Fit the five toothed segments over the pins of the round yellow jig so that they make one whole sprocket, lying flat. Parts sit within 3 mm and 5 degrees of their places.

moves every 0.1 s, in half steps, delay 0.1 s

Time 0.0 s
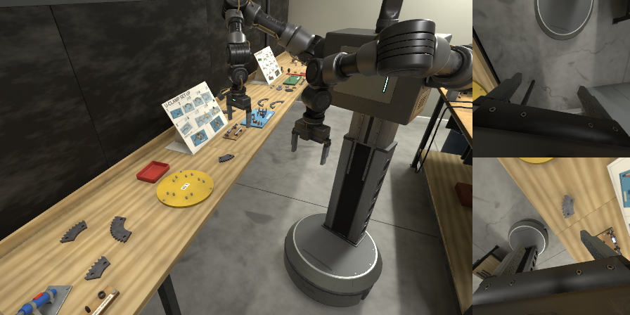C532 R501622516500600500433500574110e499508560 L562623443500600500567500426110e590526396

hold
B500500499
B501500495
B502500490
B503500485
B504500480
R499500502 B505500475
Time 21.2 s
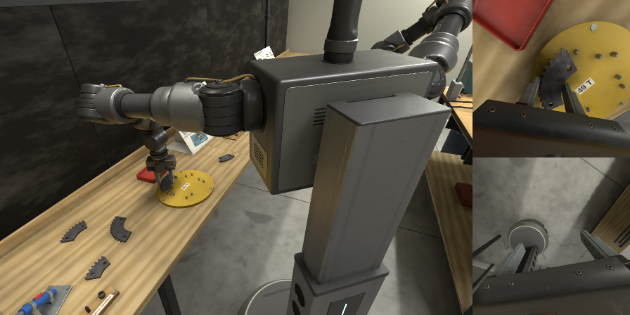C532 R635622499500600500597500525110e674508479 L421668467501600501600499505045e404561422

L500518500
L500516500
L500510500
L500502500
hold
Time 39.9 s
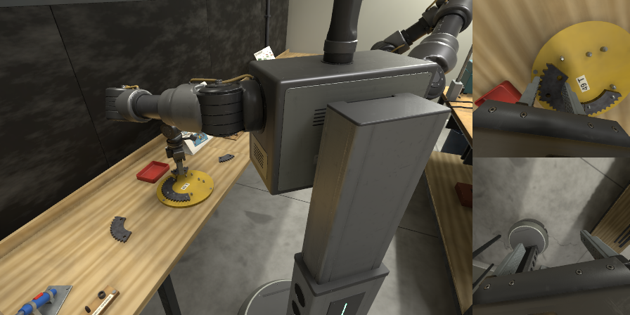C532 R634622499500600500597500525110e674508479 L433666486500600500538500407045e413567437

hold
hold
hold
hold
hold
hold
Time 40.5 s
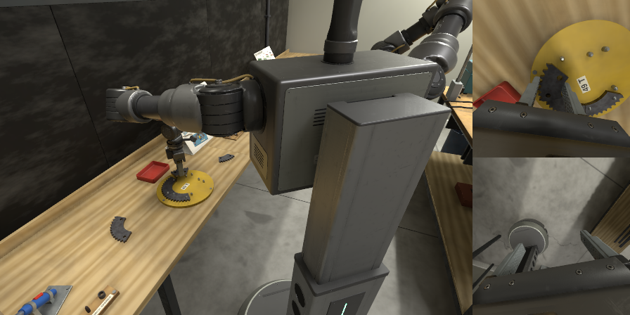C532 R635622499500600500597500525110e674508479 L433667486500600500538500408045e413567437

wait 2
L502506501501500498500
L503512503
L503518503501502498500
L502518501
L501518498
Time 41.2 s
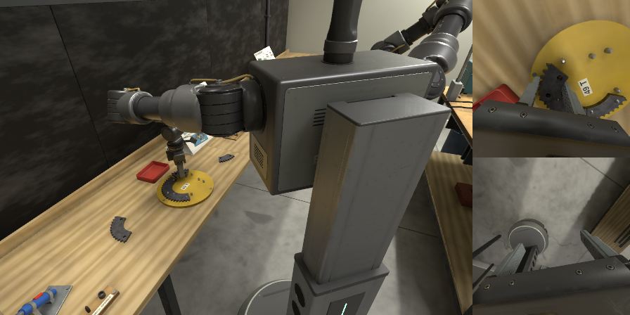C532 R635622499500600500597500525110e674508479 L433670487501600500537500407045e413569437

L501516498
hold
L500504500
hold
hold
L500498500
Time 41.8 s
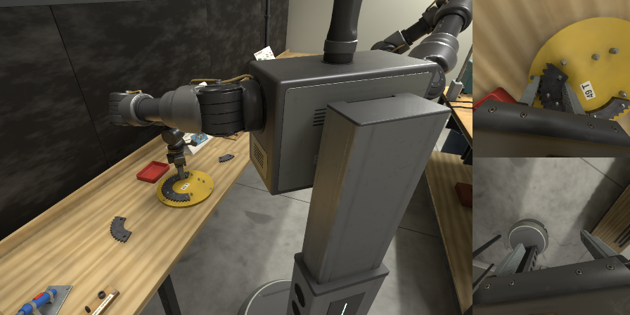C532 R635622499500600500597500525110e674508479 L433673486501600500537500407045e414571438

hold
hold
L500498500500500500512
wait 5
L500486500
L502470501
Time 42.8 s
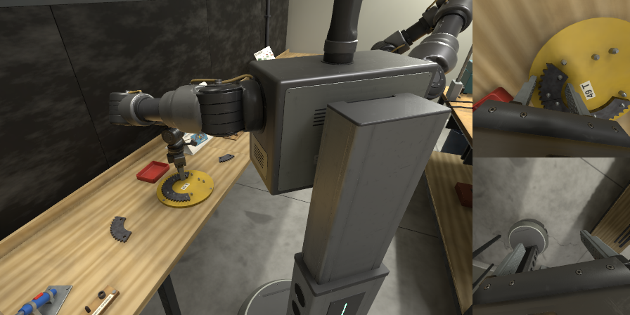C532 R635622499500600500597500525110e674508479 L433672486501600500537500407057e414571438

L512446508500498500500
L527434520500496500506
L556436545500494500500
L583452565498490499509
L601472580498486499500
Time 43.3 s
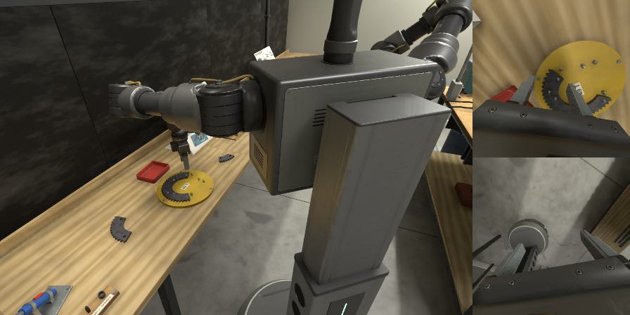C532 R634622498500600500597500525110e674508479 L441659492501600501540500408066e415565441

L606484586499484502500
L608494586499484502500
L604500583500484500500
L603506581500484500500e613502576
L596512576500486500500e620494569
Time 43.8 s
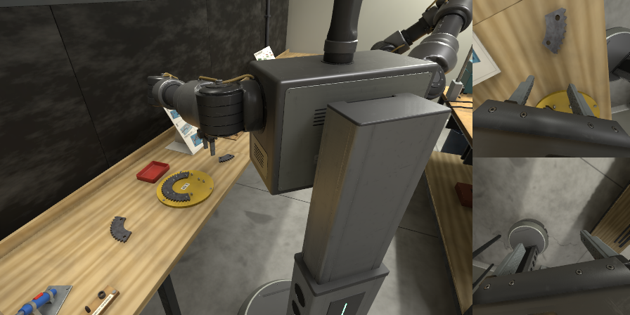C532 R635622499500600500597500525110e674508479 L467656513501600500553499415066e437565462

L581518564502492501500
L559528548502496501500
L533534526
L511534510
L498524499
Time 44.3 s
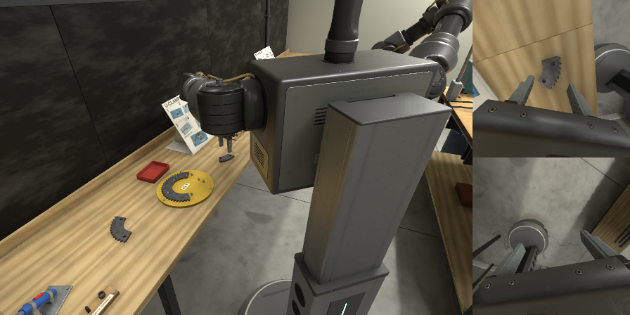C532 R635622499500600500597500525110e674508479 L483662526500600500558500418066e462568474

hold
L499500502
hold
hold
hold
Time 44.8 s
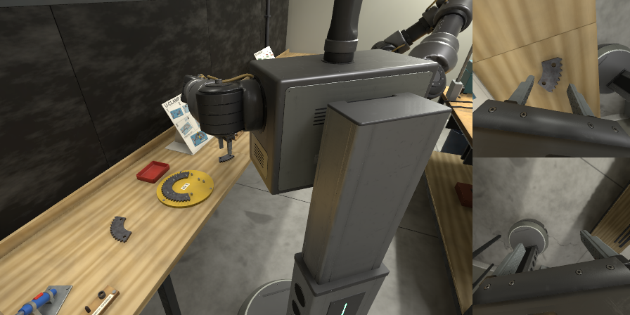C532 R635622499500600500597500525110e674508479 L483665526501600500557500418066e464570474

hold
L501514498
L503528499
L503542499499502502500
L500544500
L500538500
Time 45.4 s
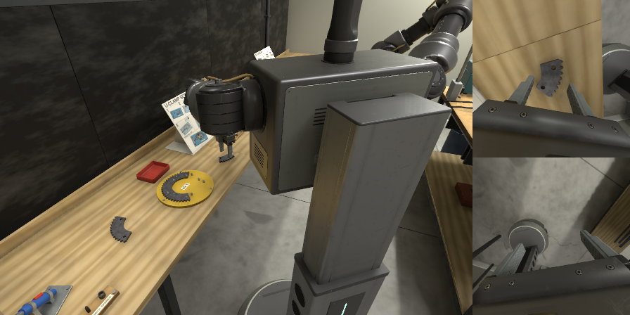C532 R635622499500600500597500525110e674508479 L483671526500600500557500418066e466573474

L498526499
L498512499
L500504500
hold
hold
L500500500500500500460
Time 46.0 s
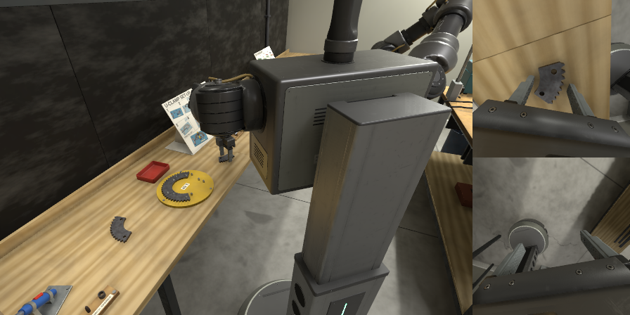C532 R635622499500600500597500525110e674508479 L483675526500600500557500418066e469577474

L498500499500500500460
L498500499500500500460
L500500500500500500460
L500500500500500500460
L500500500500500500490
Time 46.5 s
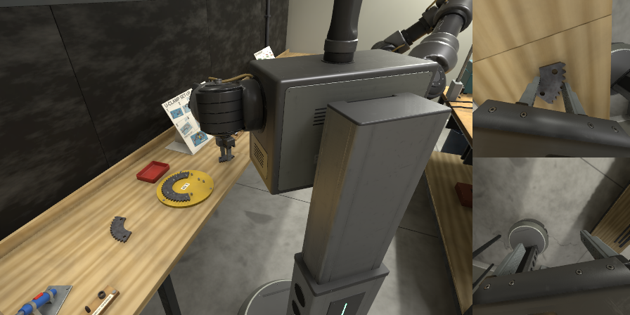C532 R635622499500600500597500525110e674508479 L483675526500600500557500418045e469577474

L500492500500500500490
L500478500500500500490
L497456497500494500500
L489432488500484500500
L476424471500462500500
L462436451500432500500
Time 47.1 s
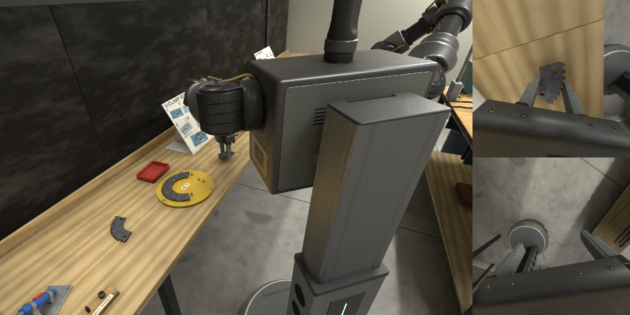C532 R635622499500600500597500525110e674508479 L483668525500600500561500420045e464572474

L450456436500406500500e400478459
L443472431501394498500e405478456
L444484430501390498500e414472455
L445494428500390500500e420484449
L445498428498390499500e429490450
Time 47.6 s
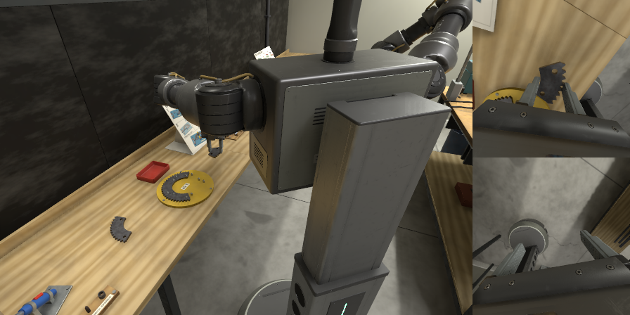C532 R634622499500600500597500525110e674508480 L471657510500600501599500485045e440565464

L446502430498392499500e431496442
L444504430500394500500e434504439
L446510430500402500500e440514436
L450516436500424500500
L459528448498452499500
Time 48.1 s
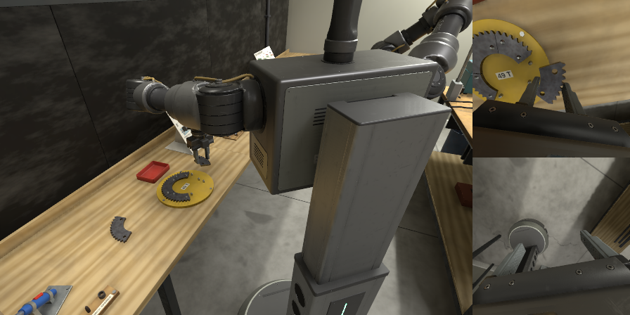C532 R635622499500600500597500525110e674508479 L457658493500600500572500570045e422565449

L473536463498476499500
L487538483
L497528497
L502516501
hold
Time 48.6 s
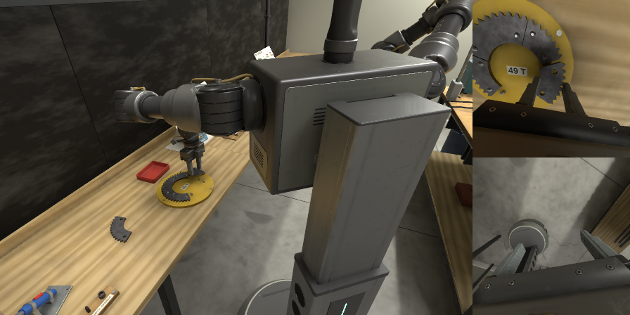C532 R635622499500600500597500525110e674508479 L450666485500600499554501584045e417570442

hold
hold
L500504500502498501500
L502512501
L503516499
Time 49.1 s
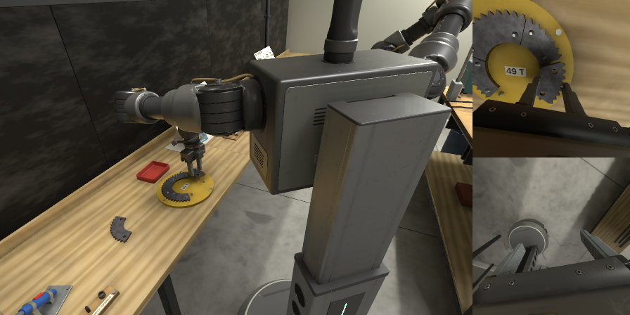C532 R635622499500600500597500525110e674508479 L451667485500600500554500584045e418571442

L503518499
L500518500
L500516500503500499500
hold
L500502500
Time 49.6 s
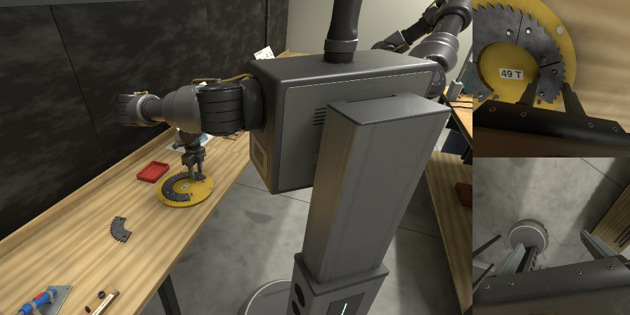C532 R635622499500600500597500525110e674508479 L451672485500600501553500585045e418574442

hold
hold
L500502500500500500511
hold
hold
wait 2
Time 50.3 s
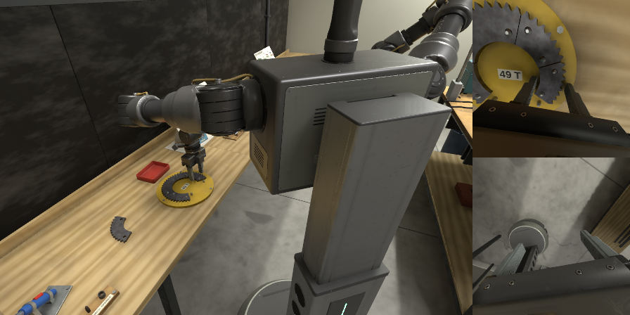C532 R635622499500600500597500525110e674508479 L451672485500600501553499585056e418574442

hold
L500486500
L501470498
L494446492
L484430480500502500506
L463430455500506500500
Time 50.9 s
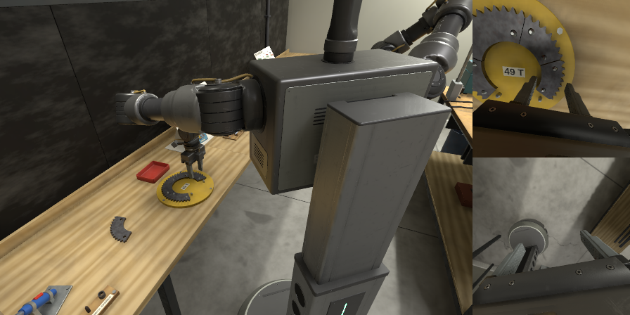C532 R635622499500600500597500525110e674508479 L450667484500600501553499585056e417571441

L440442430500510500510
L422462409497514501500e441462403
L415478403498516499500e447472392
L416492401498518499500e453478386
L417498399500520500500
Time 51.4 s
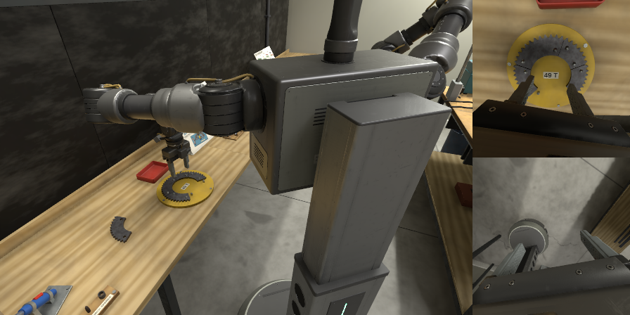C532 R635622499500600500597500525110e674508479 L435654467500600501561499579066e404562421

L418500401500520500500
L414498400497520501500
L416500401497520501500
L416502401500518500500
L416502401500518500500
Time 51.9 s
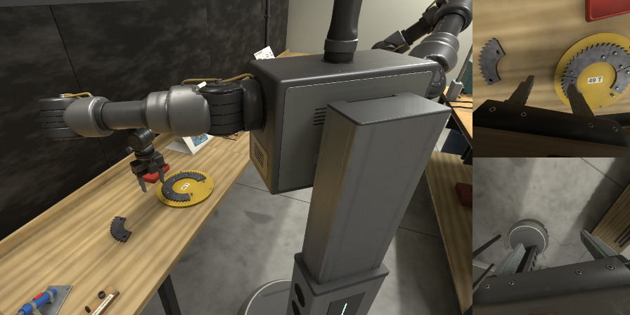C532 R635622499500600500597500525110e674508479 L414654442500600500574500568066e396558391

L415504403500518500500
L419512404500518500500
L424520410499514502500
L437532427499508502500
L455540448
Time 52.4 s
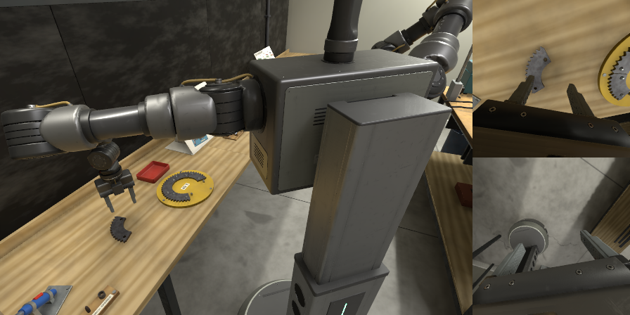C532 R635622499500600500597500525110e674508479 L393656418500600500583500556066e398555367

L476542472500502500500
L491536490
L499520502
L502508501
hold
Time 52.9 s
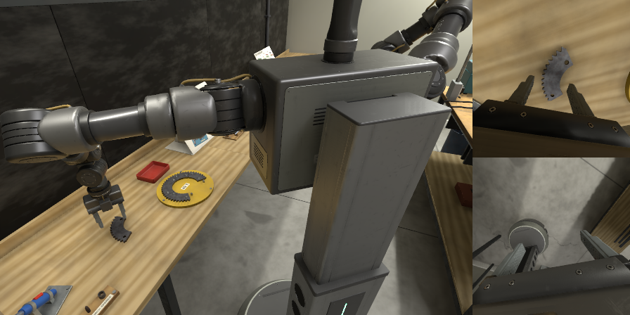C532 R635622499500600500597500525110e674508479 L387665411500600500584500554066e398555366

hold
hold
hold
L503512499
L506526496
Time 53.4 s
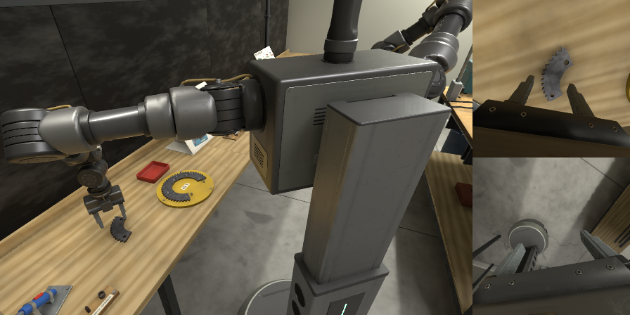C532 R635622499500600500597500525110e674508480 L387665411500600500584500555066e398555366

L504538495
L501542496
L500536500500498500500
L502526501
L500514500
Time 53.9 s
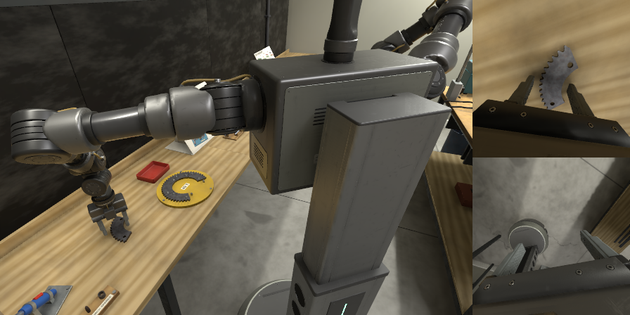C532 R635622499500600500597500525110e674508479 L388674411500600500583500555066e397558370

hold
hold
hold
L502500501500500500460
L502500501500500500460
L500500500500500500460
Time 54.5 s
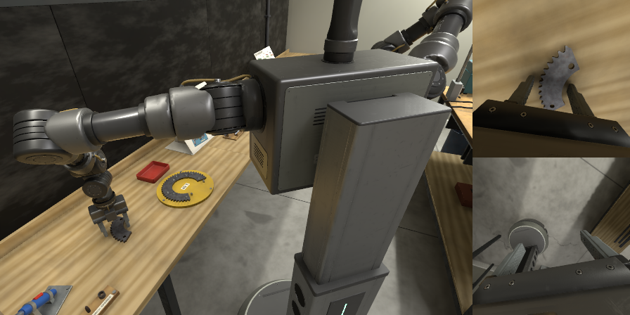C532 R635622499500600500597500525110e674508479 L388676411500600500583500555060e397559371

L500500500500500500460
L500500500500500500490
L500500500500500500490
L500492500500500500490
L500480500
L503458503500498500500
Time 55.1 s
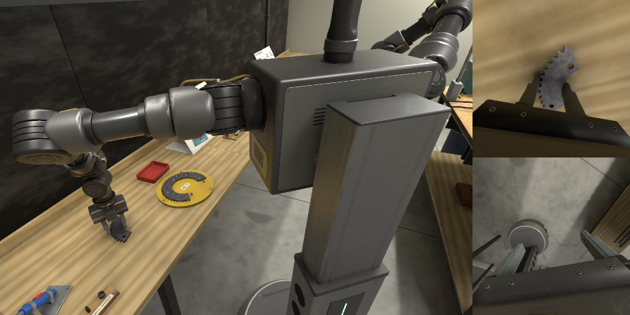C532 R634622499500600500597500525110e674508479 L388675411500600500583500555045e397559371

L509432505500496500500
L529418521500482500500
L554422538500460500500
L579438557500436500500
L593460568501416498500
